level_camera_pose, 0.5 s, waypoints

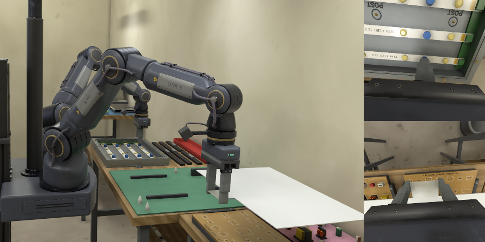R 100 317 956, 0 100 0, -35 0 94, 59. L -181 430 2038, 0 100 0, -33 0 94, 0. Base. Camera 465, 1 15 99, 100 -6 0
R525579489500600500465500594059 L455607759500600500467500594000 B500500500

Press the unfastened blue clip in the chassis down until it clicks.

R525579489501600500465500594050 L454609759
